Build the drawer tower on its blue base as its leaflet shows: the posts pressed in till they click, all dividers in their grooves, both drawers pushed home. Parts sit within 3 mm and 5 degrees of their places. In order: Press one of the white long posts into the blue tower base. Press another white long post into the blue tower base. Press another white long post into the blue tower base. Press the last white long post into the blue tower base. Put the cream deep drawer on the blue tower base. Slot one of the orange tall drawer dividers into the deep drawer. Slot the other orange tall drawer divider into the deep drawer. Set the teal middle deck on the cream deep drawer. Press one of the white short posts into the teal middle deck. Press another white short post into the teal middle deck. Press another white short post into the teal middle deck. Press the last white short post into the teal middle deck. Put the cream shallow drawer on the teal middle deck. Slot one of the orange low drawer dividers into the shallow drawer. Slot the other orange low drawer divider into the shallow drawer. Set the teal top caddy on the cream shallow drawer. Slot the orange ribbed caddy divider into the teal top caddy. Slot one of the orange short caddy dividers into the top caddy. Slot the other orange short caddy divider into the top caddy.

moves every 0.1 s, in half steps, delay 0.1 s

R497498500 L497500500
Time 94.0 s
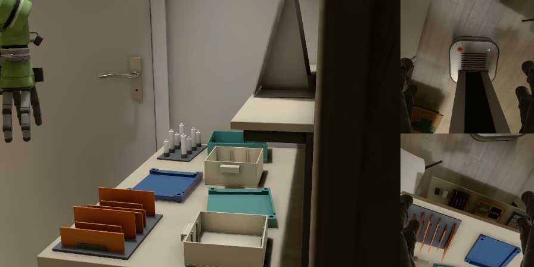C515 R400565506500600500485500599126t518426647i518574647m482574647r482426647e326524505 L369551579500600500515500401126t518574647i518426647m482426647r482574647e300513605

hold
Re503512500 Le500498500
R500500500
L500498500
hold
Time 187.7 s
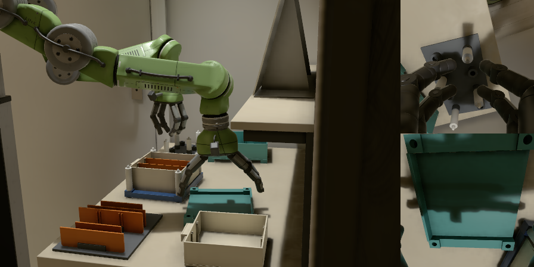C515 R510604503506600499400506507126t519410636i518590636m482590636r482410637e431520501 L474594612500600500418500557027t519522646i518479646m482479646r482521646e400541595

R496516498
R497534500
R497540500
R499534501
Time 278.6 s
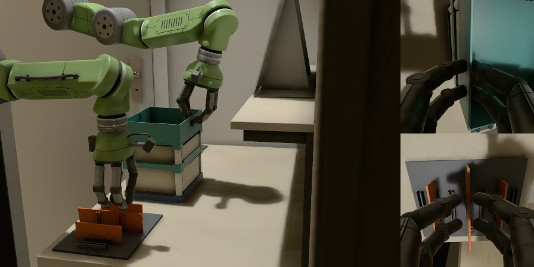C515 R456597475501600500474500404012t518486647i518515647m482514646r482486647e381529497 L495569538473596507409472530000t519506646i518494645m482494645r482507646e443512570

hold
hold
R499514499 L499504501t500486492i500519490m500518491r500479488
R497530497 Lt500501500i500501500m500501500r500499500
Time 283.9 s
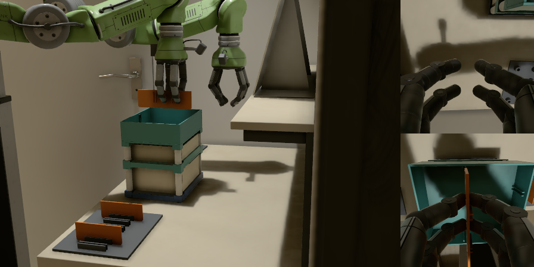C515 R482558543498600495472494404000t518494646i518506646m482506645r482494646e413511516 L520564573500600500405500531015t519516646i518485646m482484646r482516646e445514586

hold
hold
R497506497504502496500
R497510497509504495500
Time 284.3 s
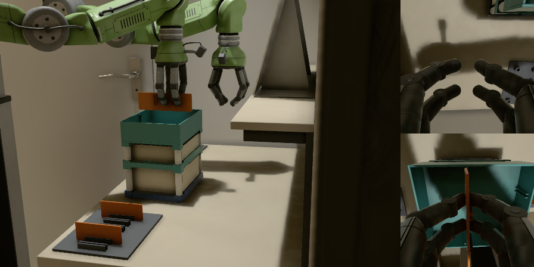C515 R482558543499600496472496404000t518494646i518506646m482506645r482494646e413512515 L520564573500600500405500531015t519516646i518485646m482484646r482516646e445514586

R496510496
R497508497
R496508498
R497508500
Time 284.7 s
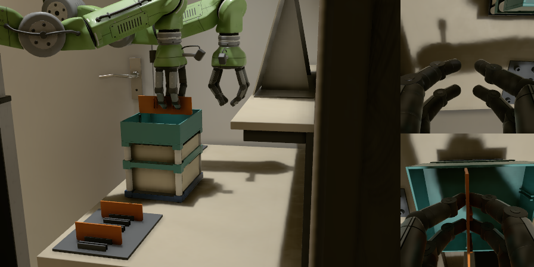C515 R482560543501600499470499404000t518494646i518506646m482506645r482494646e411514514 L520564573500600500405500531015t519516646i518485646m482484646r482516646e445514586

hold
R499500501
R500498503
hold
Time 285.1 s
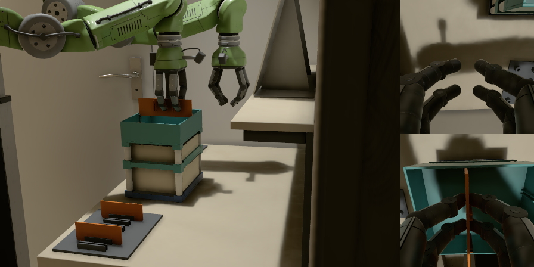C515 R482561543501600499471499404000t518494646i518506646m482506645r482494646e411515514 L520564573500600500405500531015t519516646i518485646m482484646r482516646e445514586

R497500503
R498500504
hold
R497502500
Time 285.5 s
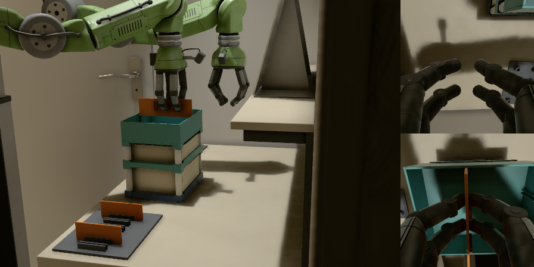C515 R482561544501600499471499404000t518494646i518506646m482506645r482494646e412515514 L520564572500600500405500531015t519516646i518485646m482484646r482516646e445514586

R497504497
R497506497
R497504497
hold
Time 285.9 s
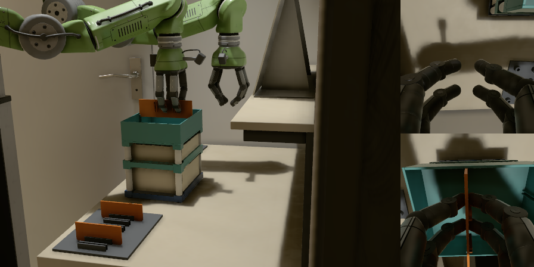C515 R482563543501600499471499404000t518494646i518506646m482506645r482494646e411515514 L520564573500600500405500531015t519516646i518485646m482484646r482516646e445514586

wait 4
R496498498
hold
hold
hold
R496506498
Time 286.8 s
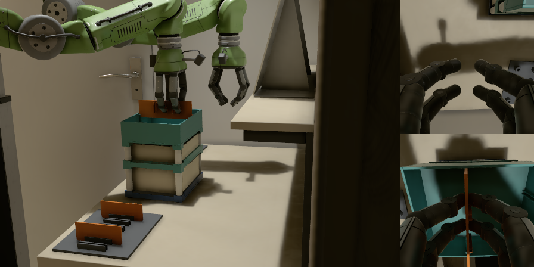C515 R482563543501600499471500404000t518494646i518506646m482506645r482494646e411515514 L520564573500600500405500531015t519516646i518485646m482484646r482516646e445514586

R496512498
R497520497
R499526499
R499530499
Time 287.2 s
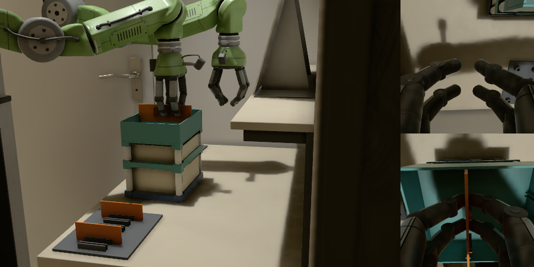C515 R481567543501600499470499404000t518494646i518506646m482506645r482494646e411517514 L520564573500600500405500531015t519516646i518485646m482484646r482516646e445514586

R500526497
R500520497
R499514499t500520489i501471482m501473484r501528483
Rt500507497i500489496m500490496r500510496
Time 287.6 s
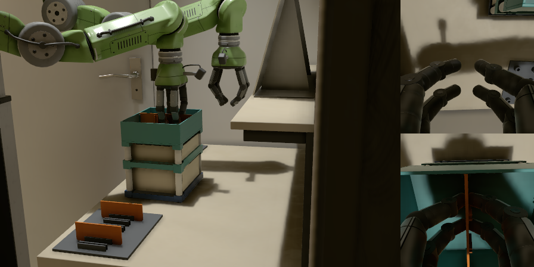C515 R482572543501600499470499404000t518494646i518506646m482506645r482494646e411519513 L520564573500600500405500531015t519516646i518485646m482484646r482516646e445514586

Rt500499500i500501500m500501500r500499500
Rt500499500
Rt500499499i500501499m500501499r500499499
Rt500498499i500502499m500502499r500499499
Rt500495500i500505500m500505500r500495500
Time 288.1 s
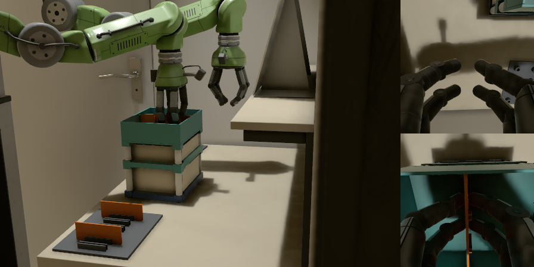C515 R482572543501600499470499404001t518491646i518509646m482508645r482491646e411520513 L520564573500600500405500531015t519516646i518485646m482484646r482516646e445514586

Rt500495500i500506500m500506501r500494500
R497496500r500496501
R497490500i500502501
R499478499t500500501
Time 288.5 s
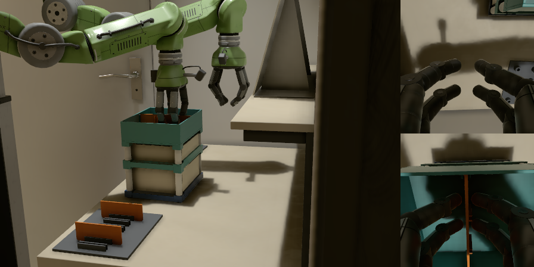C515 R482571543501600499470499404012t518486646i518514646m482514646r482486646e411519513 L520564573500600500405500531015t519516646i518485646m482484646r482516646e445514586

R499462499
R495448494
R487438479
R477438459
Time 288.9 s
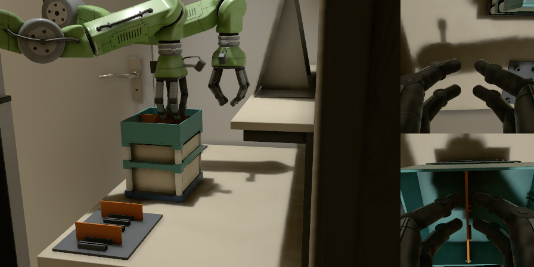C515 R481563542501600499471500404012t518486647i518514647m482514646r482486647e410515513 L520564573500600500405500531015t519516646i518485646m482484646r482516646e445514586

R464452436501498501500
R453476418t500499500
R450498408
R451512407499498501500
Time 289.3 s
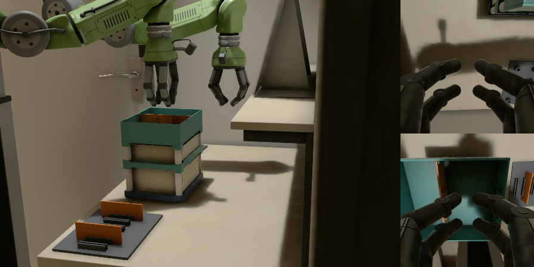C515 R474555528501600501471501404013t518486647i518514647m482514646r482486647e400514505 L520564573500600500405500531015t519516646i518485646m482484646r482516646e445514586

R451526410
R452538414
R456550418497498503500
R461560424
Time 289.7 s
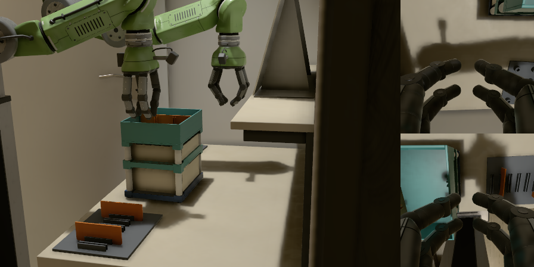C515 R463563507501600500473501404013t518485647i518514647m482514646r482486647e388518500 L520564572500600500405500531015t519516646i518485646m482484646r482516646e445514586

R468570432
R474578438
R477586448500498500500
R478588461
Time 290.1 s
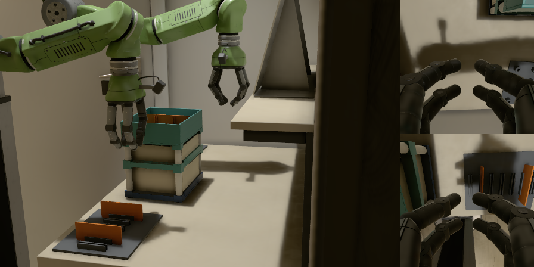C515 R458579494500600500473500404013t518485647i518514647m482514646r482486647e381524498 L520564572500600500405500531015t519516646i518485646m482484646r482516646e445514586

R479590473
R481582485
R486562494
R492540500
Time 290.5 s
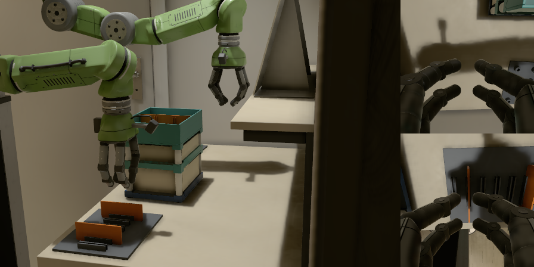C515 R454596490500600500474500404013t518485647i518514647m482514646r482486647e378529498 L520564572500600500405500531015t519516646i518485646m482484646r482516646e445514586

R497518500
hold
hold
hold
hold
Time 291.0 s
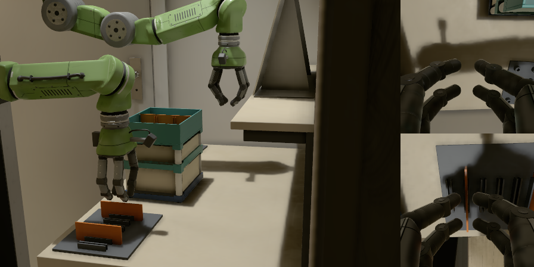C515 R454598490500600500474500404013t518485647i518514647m482514646r482486647e377530498 L520564572500600500405500531015t519516646i518485646m482484646r482516646e445514586

hold
R499498501
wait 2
R499516501
R499530501
R499534501
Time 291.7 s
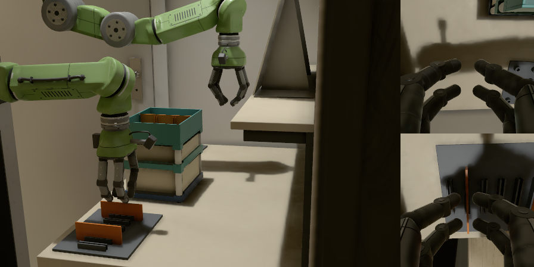C515 R454603490500600500474500404013t518485647i518514647m482514646r482486647e378531498 L520564572500600500405500531015t519516646i518485646m482484646r482516646e445514586

R499528501t500504500i500496500m500499501r500503500
R497520500t500506500i500494500m500496501r500505500
R499514499t500506500i500494500r500505500
Rt500506500i500494500m500494500r500505500
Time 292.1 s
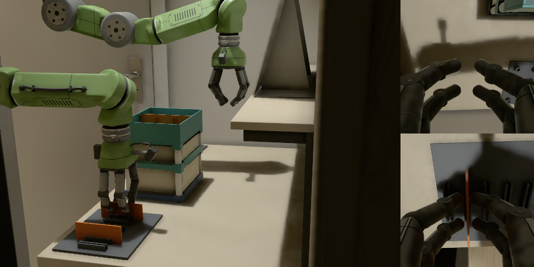C515 R454607490500600500474500404003t518491647i518509647m482512647r482490647e378532498 L520564572500600500405500531015t519516646i518485646m482484646r482516646e445514586

R499502501t500505500i500495500m500494500r500505500
Rt500501500i500499500m500494500r500505500
Rt500507496i500489495m500491496r500508496
R497500500t500517490i500474485m500477486r500522487
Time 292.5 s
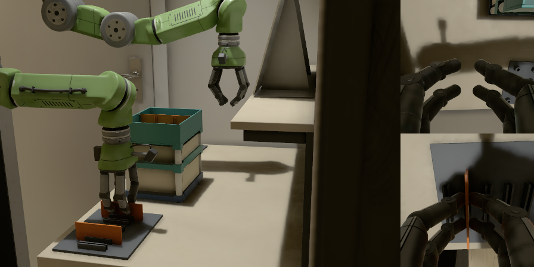C515 R454607490500600500474500404000t518493647i518508648m482508648r482493647e378532498 L520564572500600500405500531015t519516646i518485646m482484646r482516646e445514586

R497496500t500526484i500463475m500466476r500534476
R499488499t500527483i500462472m500464474r500536474
R500480500m500465475r500535475
R499472501
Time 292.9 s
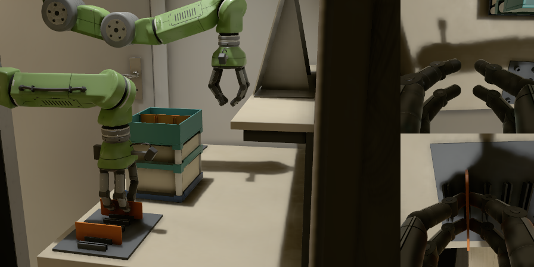C515 R454604490500600500474500404000t518494646i518507646m482506646r482494646e378532498 L520564572500600500405500531015t519516646i518485646m482484646r482516646e445514586

R500454503500502500500
R503436503500504500500
R510414508500510500500
R513400515500518503500
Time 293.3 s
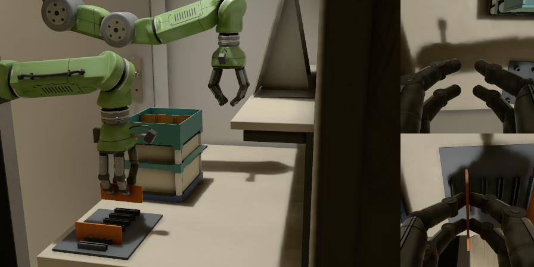C515 R455592491501600500470500405000t518494646i518507646m482506646r482494646e378529498 L520564572500600500405500531015t519516646i518485646m482484646r482516646e445514586

R519394524500528503500
R520400531501534501500
R518414535501538501500
R514426536500540503500
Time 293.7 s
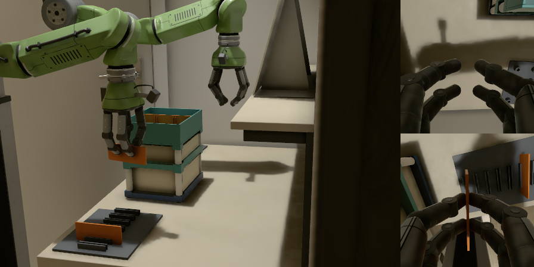C515 R459571497500600500449500414000t518494646i518507646m482506646r482494646e383523498 L520564572500600500405500531015t519516646i518485646m482484646r482516646e445514586

R514438536500540503500
R517446536500540500500
R518456535500540500500
R521460535501540501500e532474506
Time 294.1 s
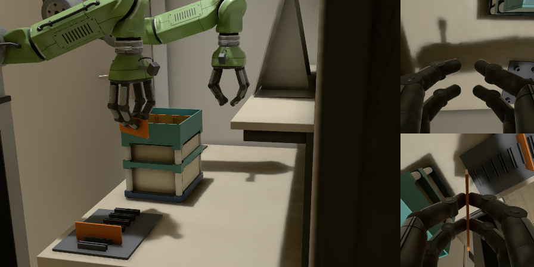C515 R463560505500600500426500433000t518494646i518507646m482506646r482494646e389519500 L520564572500600500405500531015t519516646i518485646m482484646r482516646e445514586

R518466535501540501500
R519468534500540500500
R518474535500540500500
R521476535500540500500
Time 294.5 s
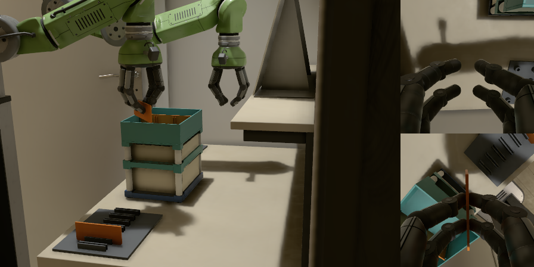C515 R468552513499600500408499461000t518494646i518507646m482506646r482494646e395515501 L520564573500600500405500531015t519516646i518485646m482484646r482516646e445514586

R518480535501538501500
R518484535501538501500
R519488534500540500500
R519492534500540500500
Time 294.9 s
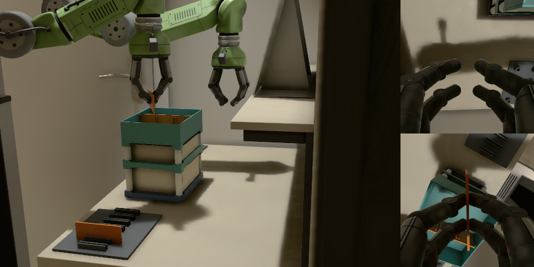C515 R472550520498600500401498485000t518494646i518507646m482506646r482494646e402513504 L520564573500600500405500531015t519516646i518485646m482484646r482516646e445514586

R519496534500540500500
R518502535500540500500
R517512533500538500500
R517522531500536500500
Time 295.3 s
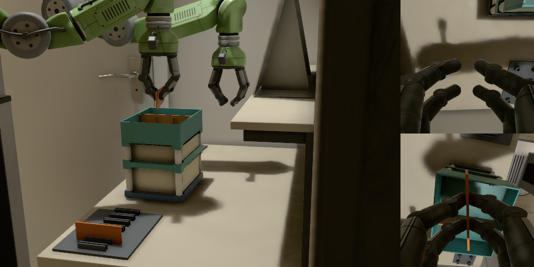C515 R477552528498600500402498518000t518494646i518507646m482506646r482494646e408515508 L520564573500600500405500531015t519516646i518485646m482484646r482516646e445514586

R512530522500526500500
R506534513501516499500
R500522506
hold
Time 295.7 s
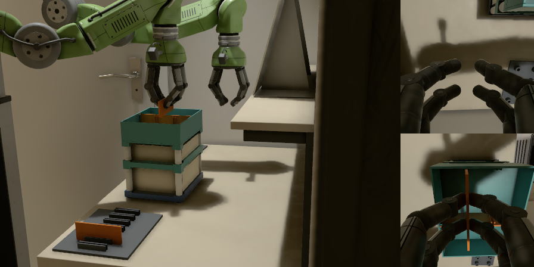C515 R479557531498600501404498528000t518494646i518507646m482506646r482494646e410520509 L520564573500600500405500531015t519516646i518485646m482484646r482516646e445514586

hold
R497500500499500499500
R499500499
R499498499500500500500
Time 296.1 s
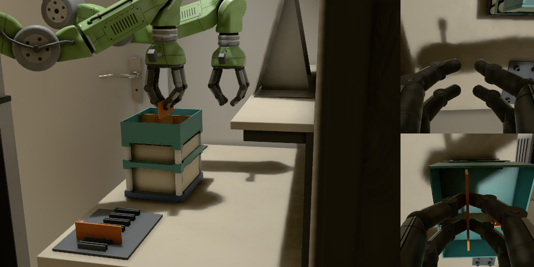C515 R479557531498600500404498528000t518494646i518507646m482506646r482494646e410521509 L520564573500600500405500531015t519516646i518485646m482484646r482516646e445514586

hold
R497502500
R496512498503502500500
R497520497504502502500
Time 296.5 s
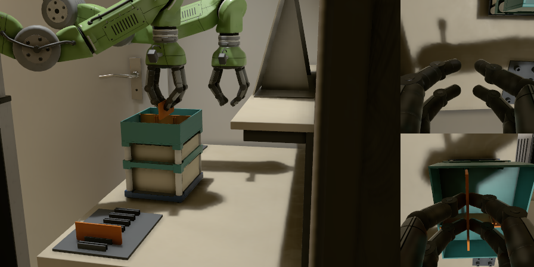C515 R479559530498600502404497529000t518494646i518507646m482506646r482494646e410522509 L520564573500600500405500531015t519516646i518485646m482484646r482516646e445514586

R499518499
R499510499
R499504499
R499502499
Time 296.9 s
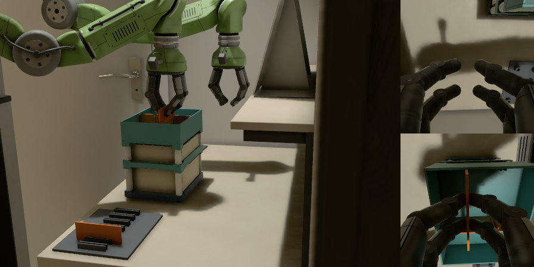C515 R479561530497600502404497529000t518494646i518507646m482506646r482494646e410523509 L520564573500600500405500531015t519516646i518485646m482484646r482516646e445514586

R499502499
R501502499
hold
R501500499
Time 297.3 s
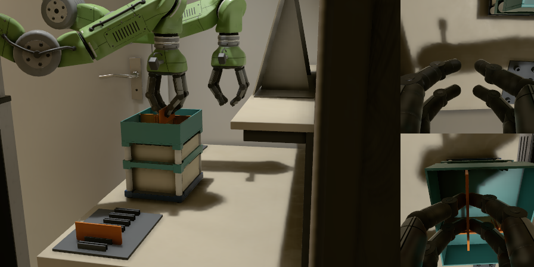C515 R479562530497600502404496529000t518494646i518507646m482506646r482494646e411524509 L520564573500600500405500531015t519516646i518485646m482484646r482516646e445514586

R500500497501500499500
R499500499
R496504498
R494506500
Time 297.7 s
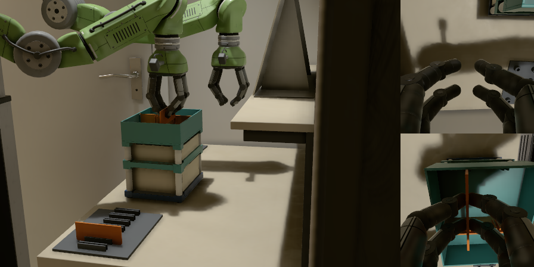C515 R479563530497600503404497529000t518494646i518507646m482506646r482494646e411524509 L520564573500600500405500531015t519516646i518485646m482484646r482516646e445514586

hold
hold
hold
hold
hold
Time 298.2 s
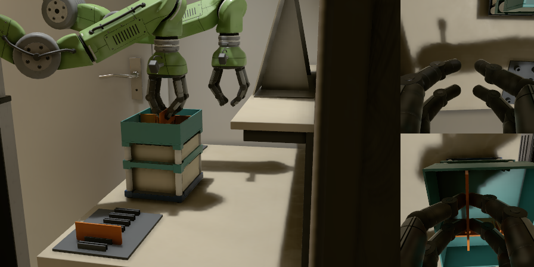C515 R479563530497600503404497529000t518494646i518507646m482506646r482494646e410525508 L520564573500600500405500531015t519516646i518485646m482484646r482516646e445514586

R497504500497500500500
R499512501496500501500i500462472r500534477
R499520501
R497524500
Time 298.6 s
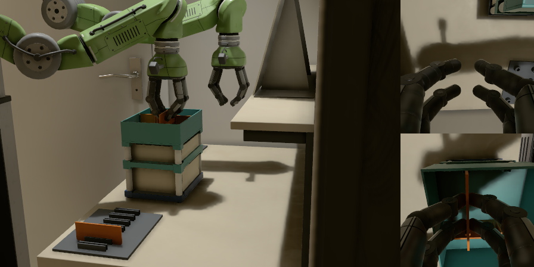C515 R479566531496600501404496529000t518494646i518507646m482506646r482494646e410526509 L520564573500600500405500531015t519516646i518485646m482484646r482516646e445514586

R497524500
R499524499
R497520497
R496514498t500520489i500469481m500473483r500527484
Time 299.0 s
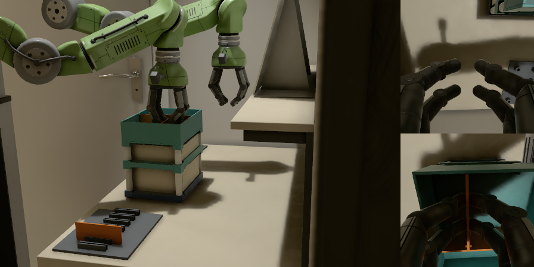C515 R479571530497600501404496529000t518494646i518507646m482506646r482494646e410528509 L520564573500600500405500531015t519516646i518485646m482484646r482516646e445514586

R497506500t500507497i500489495m500490496r500510496
Rt500499500i500501500m500501500r500499500
Rt500499500i500501500
Rt500498500i500501500m500501500r500499500
R499500499t500498500i500501500m500501500r500498500
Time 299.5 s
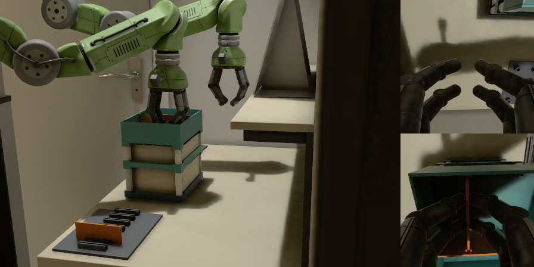C515 R479571531497600501404497529001t518492647i518509647m482509647r482492646e410529509 L520564573500600500405500531015t519516646i518485646m482484646r482516646e445514586

Rt500495500i500506500m500505500r500495500
Rt500495500m500506500r500493500
Rt500496500m500504500r500496500
hold
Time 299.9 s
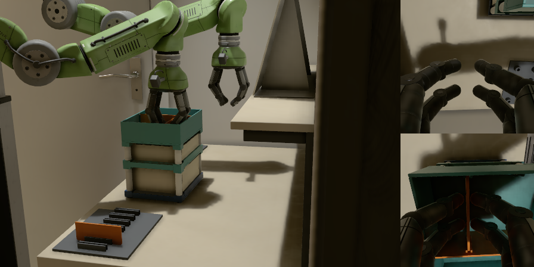C515 R479572530497600501404497529012t518487647i518514647m482514647r482486646e410529509 L520564573500600500405500531015t519516646i518485646m482484646r482516646e445514586

R497492500
R497486500
R497474500
R496464498
